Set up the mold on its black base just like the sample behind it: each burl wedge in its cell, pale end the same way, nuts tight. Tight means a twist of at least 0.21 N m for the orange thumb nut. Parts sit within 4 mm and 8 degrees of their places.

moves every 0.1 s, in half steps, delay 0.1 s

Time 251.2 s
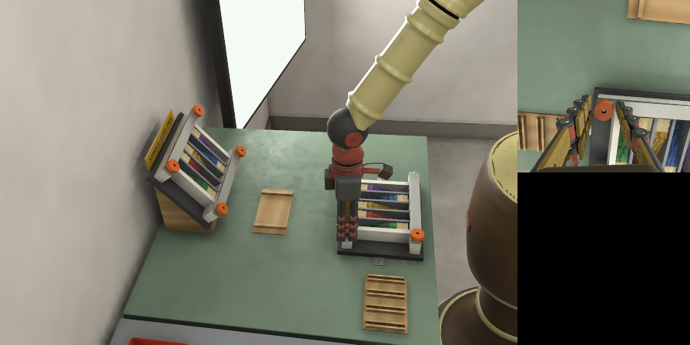C540 R530732475501600500484500599037e599584488

R502498501500386500500
R502498501500386500500
R502498501500386500500
R504498501500386500500
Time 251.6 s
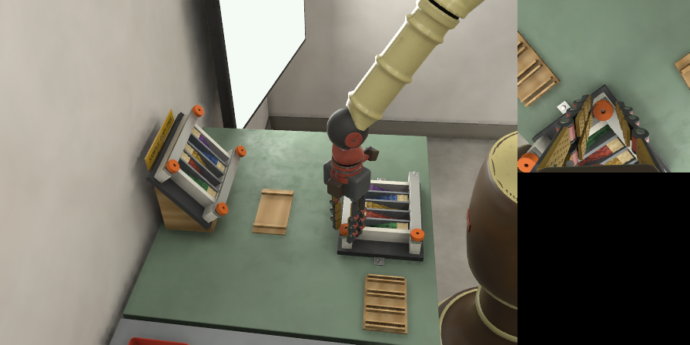C540 R529732475501600500416501554037e599584488

R502496501500384500500
R502494501499390502487
R502494501499422502500
R504496501500458500500
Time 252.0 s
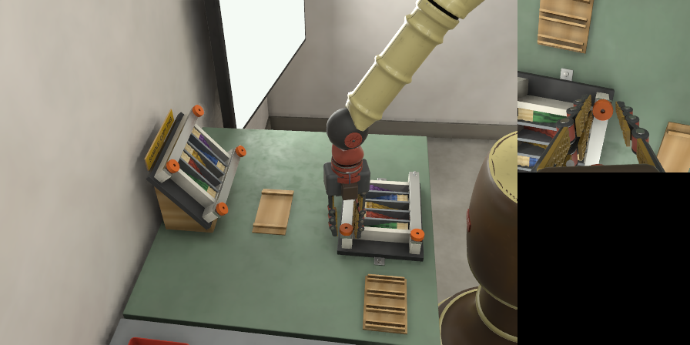C540 R529732475500600500403500478037e599584488

R502496501500482500500
hold
hold
hold
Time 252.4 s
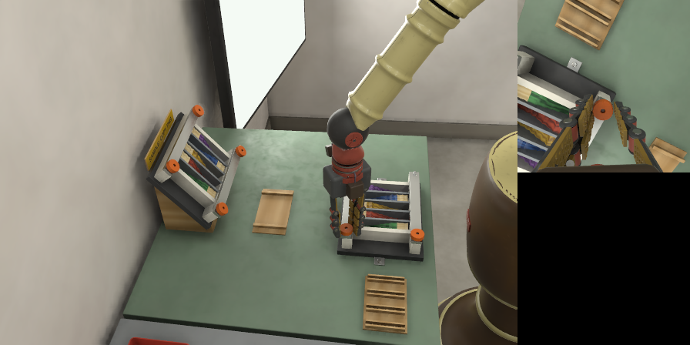C540 R529732475500600501406501466028e599584488

R501496503500502500494
hold
hold
R501496503500546500500
